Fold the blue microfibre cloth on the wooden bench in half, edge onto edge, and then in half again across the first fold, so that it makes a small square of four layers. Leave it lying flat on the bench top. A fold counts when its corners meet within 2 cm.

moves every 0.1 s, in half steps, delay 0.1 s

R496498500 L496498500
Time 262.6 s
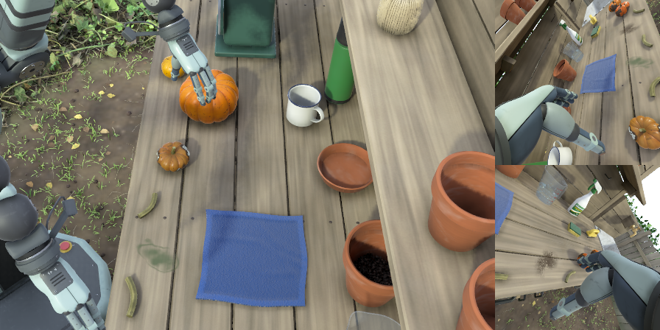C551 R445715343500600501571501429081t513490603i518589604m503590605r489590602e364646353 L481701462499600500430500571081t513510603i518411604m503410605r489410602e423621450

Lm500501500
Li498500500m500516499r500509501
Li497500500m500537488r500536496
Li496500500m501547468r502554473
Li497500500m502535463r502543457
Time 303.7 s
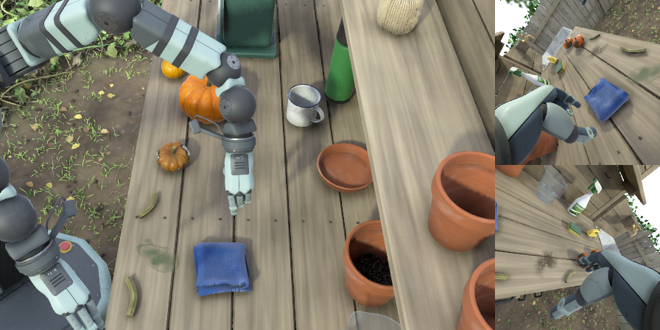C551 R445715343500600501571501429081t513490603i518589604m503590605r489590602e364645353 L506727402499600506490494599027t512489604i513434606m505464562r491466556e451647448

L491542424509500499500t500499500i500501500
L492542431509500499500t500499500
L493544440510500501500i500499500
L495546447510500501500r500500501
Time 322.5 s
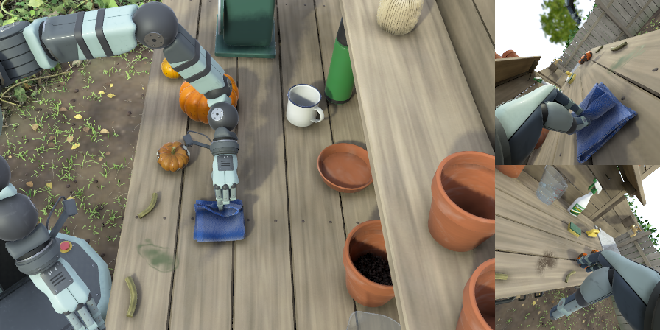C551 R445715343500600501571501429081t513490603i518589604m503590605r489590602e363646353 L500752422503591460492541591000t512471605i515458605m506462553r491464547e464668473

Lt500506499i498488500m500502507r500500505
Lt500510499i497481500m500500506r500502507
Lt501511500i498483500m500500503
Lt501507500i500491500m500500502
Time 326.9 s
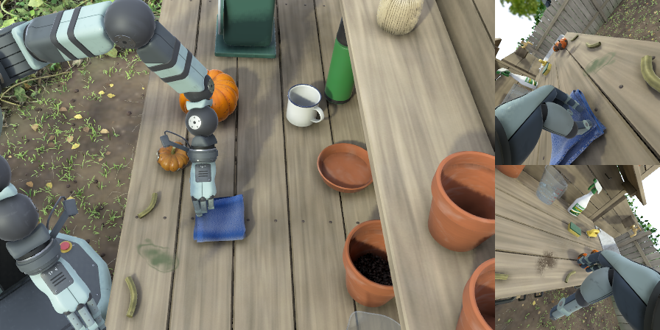C551 R445716343500600501571501429081t513490603i518589604m503590605r489590602e364646353 L487755422500600493492507599010t512477604i513445605m505464562r492466556e456653453

L498480501
L499462503t500502500i500498500
L502452511t500505500i500495500
L505448520i500495500
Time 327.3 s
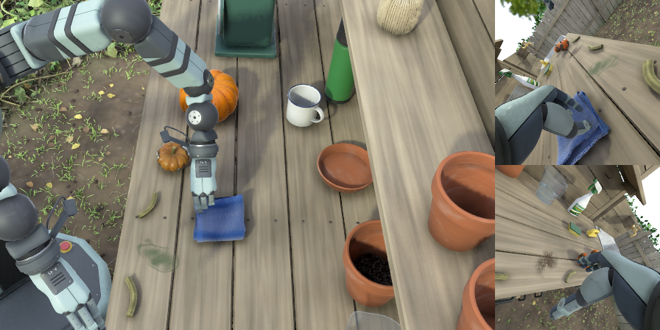C551 R445715343500600501571501429081t513490603i518589604m503590605r489590602e364646353 L488749423501600493492507599013t512479604i513443605m505464562r492466556e454648454

L513448530503500501500
L516454535
L510472524
hold
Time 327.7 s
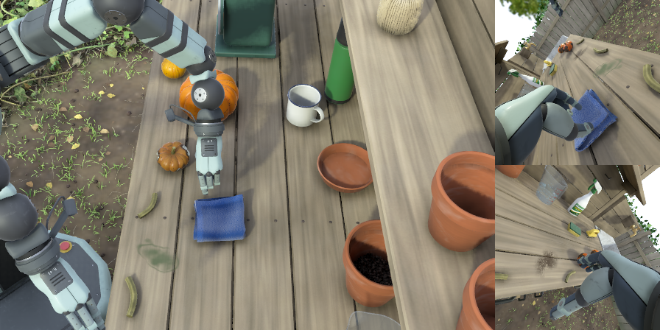C551 R445715343500600501571501429081t513490603i518589604m503590605r489590602e364646353 L491740429500600494492506600017t512482604i513440605m505464562r492466556e452643458

hold
hold
L481514504507500500500t501497500i500503500
L465532511512500500500t500495499
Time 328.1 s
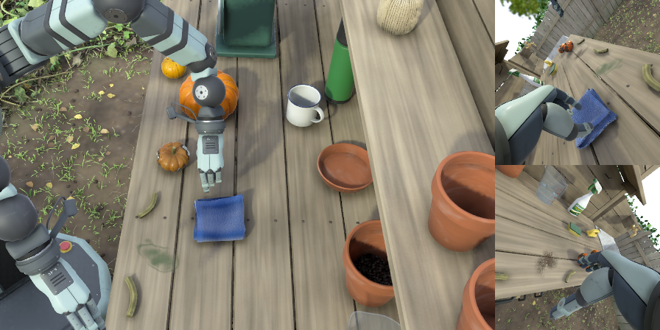C551 R445715343500600501571501429081t513490603i518589604m503590605r489590602e364646353 L490741430500600496492504600017t512481604i513440605m505464562r492466556e451643457

L466542508516500500500t500498500i500501500
L474544503517500502500t500498500i500501500
L485528502510500501500t501494499i501507499m500500499r500500499
Lt500499500i500502500m500499500r500500499
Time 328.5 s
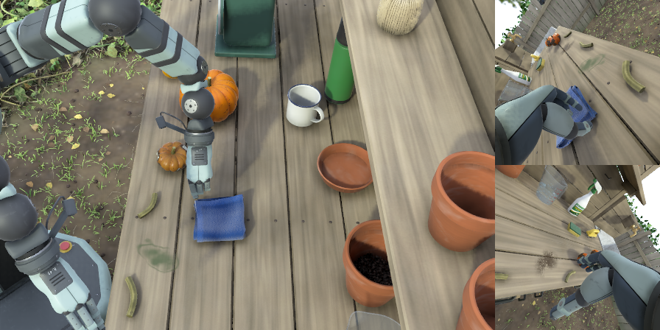C551 R445715343500600501571501429081t513490603i518589604m503590605r489590602e364646353 L485750431499600507492493599011t513477604i513443605m505464562r491466556e451645451

Lt500502500i500499500m500500501r501500500
Lm500500501r500500501
L497498499i499498500
hold
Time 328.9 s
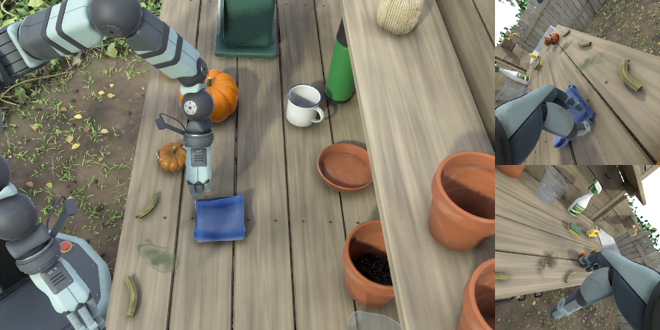C551 R445715343500600501571501429081t513490603i518589604m503590605r489590602e364646353 L485750432499600506492493599013t513478604i513442605m505464563r492466556e451645451

L499504498
L499512498
L499518498
L499518498
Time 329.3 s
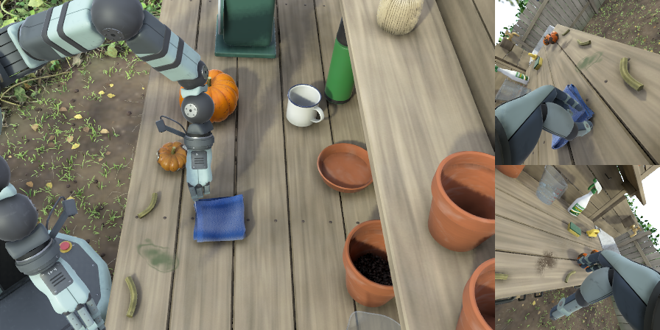C551 R445715343500600501571501429081t513490603i518589604m503590605r489590602e364646353 L485753431499600507492493599013t513479604i513442605m505464563r492466556e452647450

L497518499
L496518500
L496512500
hold
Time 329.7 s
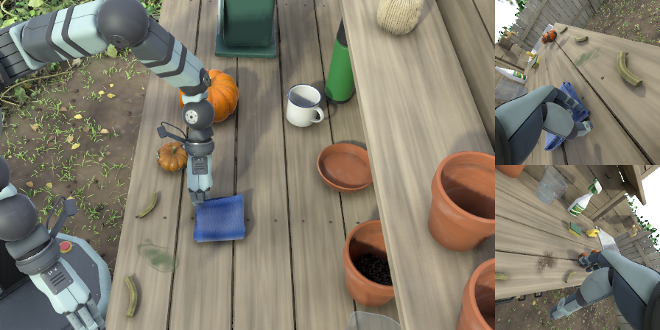C551 R445715343500600501571501429081t513490603i518589604m503590605r489590602e364646353 L485756431499600506492493599013t513479604i513442605m505464563r492466556e454650450

L497500499
hold
L498490501
L497474502
L497460502t500503500i500497500
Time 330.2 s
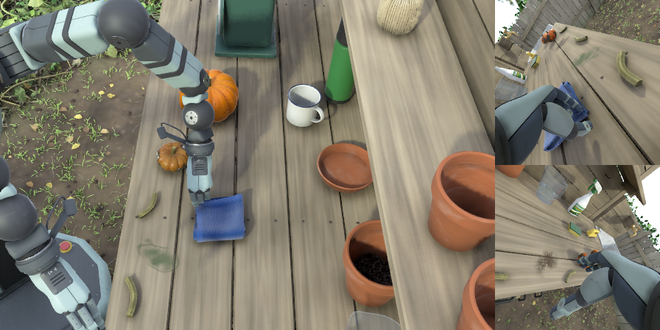C551 R445715343500600501571501429081t513490603i518589604m503590605r489590602e364646353 L485755431499600506492493599013t513479604i512442605m505464563r492466556e453648450

L499452505
L501450513497500499500e486474508
L503448521495500499500
L504458519496500500500
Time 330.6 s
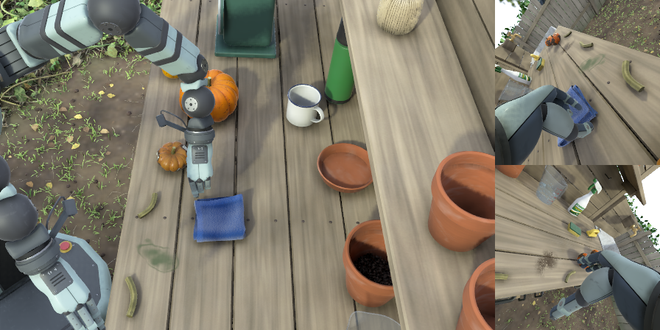C551 R445715343500600501571501429081t513490603i518589604m503590605r489590602e364645353 L486745433500600505492495600017t512481604i513440605m505464563r492466556e450642453

L501480509
hold
L497498499
hold
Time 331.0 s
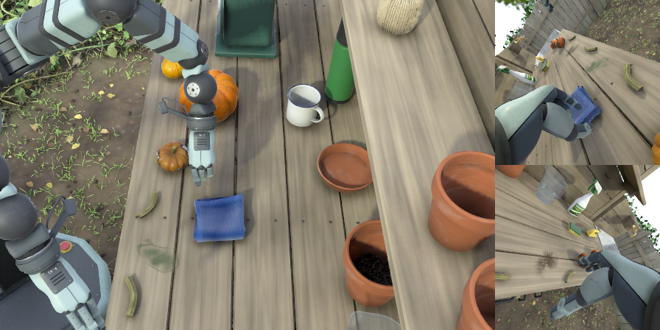C551 R445715343500600501571501429081t513490603i518589604m503590605r489590602e364645353 L486741435499600504492496600017t512482604i513439605m505464563r492466556e449640454

L514498501t500498500i500503500
L547502501502500499500t500497500r500500499
L569506499504500500500t501492499i501507499m500500498r500500498
L573510499504500500500t500499500i500501500m500499500r500500499
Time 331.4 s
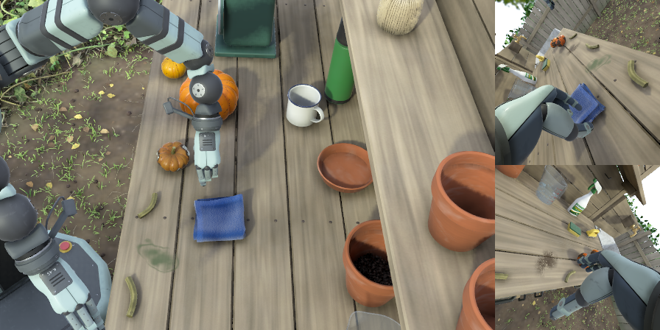C551 R445715343500600501571501429081t513490603i518589604m503590605r489590602e364645353 L493742435500600505492495600014t513479604i513442605m505464562r492466555e453645456

L565516497t500497500i500503500m500499500
L550520499502500499500t499503501i499498501m500500501r500500501
L532524500
L518528499t500502500
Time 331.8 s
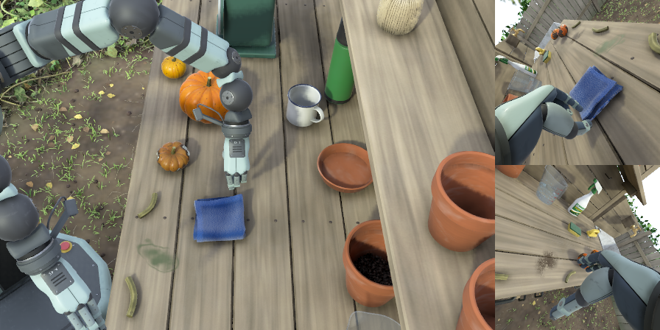C551 R445716343500600501571501429081t513490603i518589604m503590605r489590602e363645353 L507746434499600507492493599012t513478604i513443605m505463562r492466555e459655460

L506528499
L500526500
L497524499
L496522500
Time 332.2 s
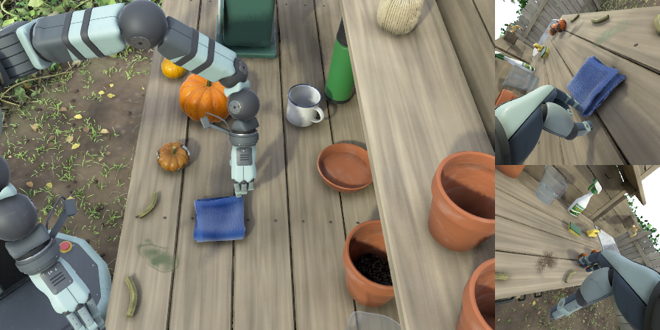C551 R445715343500600501571501429081t513490603i518589604m503590605r489590602e363645353 L509753434499600507492493599013t513479604i512442606m505463562r492466555e461660460

L496516500
hold
hold
hold
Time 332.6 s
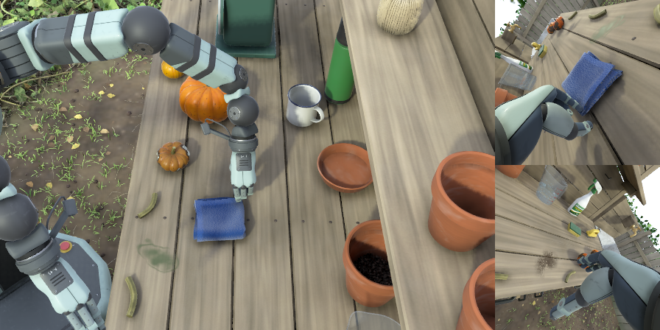C551 R445715343500600501571501429081t513490603i518589604m503590605r489590602e363645353 L509756434500600507492493599014t513479604i512442606m505463562r492466555e462662460

L497468502497500499500t500503500i500497499
L497436506t500501500i500498499
L494418517495500499500t500504501i500495500
L492408530491500501500t500507500i500493500
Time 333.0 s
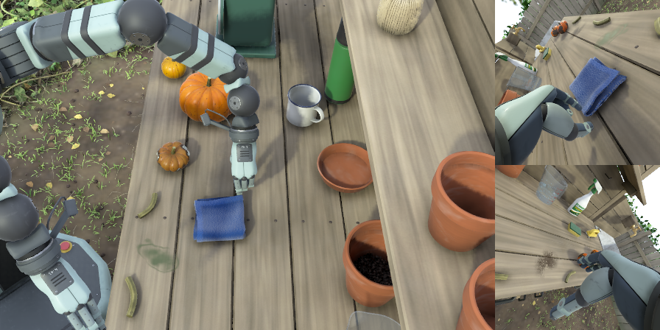C551 R445716343500600501571501429081t513490603i518589604m503590605r489590602e364645353 L509744436500600504492496600017t512481604i512440605m505463562r492466555e459654463

L494406541491500501500t500510500i500491500
L496410549493500500500t500511500i500490500
L499412554496500500500t500511500i500489500
L498418552t500512500i500489500
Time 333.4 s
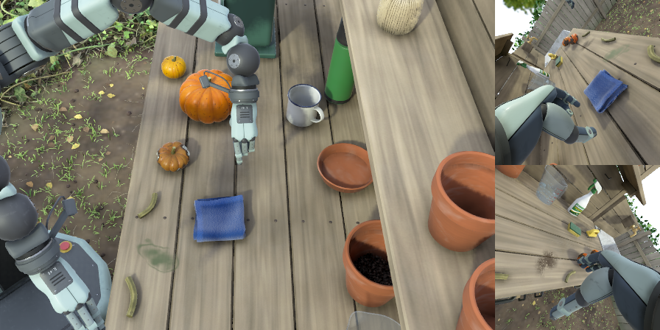C551 R445715343500600501571501429081t513490603i518589604m503590605r489590602e364645353 L509724446500600499492501600035t512493605i512428605m505463562r492466555e454644473

L498450532t500512500i500489500
L496484509t500512499i500489499
L497498499500500500500t500510499i500491499
hold
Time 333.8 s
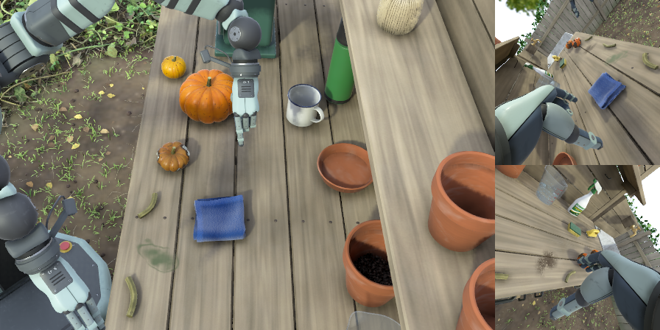C551 R445715343500600501571501429081t513490603i518589604m503590605r489590602e364646353 L509718450500600499492501600057t512508604i512414604m505463562r492466555e452642477

hold
hold
hold
hold
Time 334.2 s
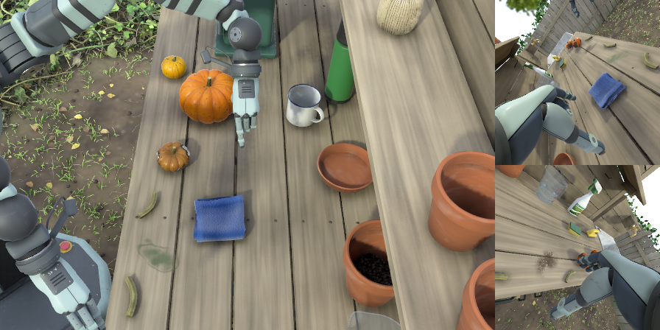C551 R445715343500600501571501429081t513490603i518589604m503590605r489590602e364645353 L509718450500600498492502600060t512510603i512411604m505463562r492466555e452642477

hold
hold
hold
hold
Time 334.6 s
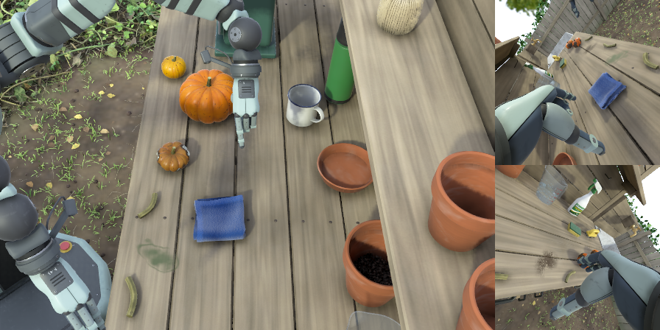C551 R445715343500600501571501429081t513490603i518589604m503590605r489590602e364645353 L509718450500600498492502600061t512511603i512411604m505463562r492466555e452642477

hold
hold
hold
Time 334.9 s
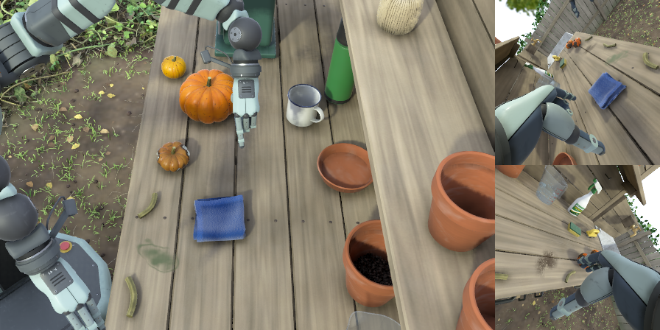C551 R445715343500600501571501429081t513490603i518589604m503590605r489590602e364645353 L509718450500600498492502600061t512511603i512411604m505463562r492466555e452642477

hold
hold
hold
hold
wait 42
done
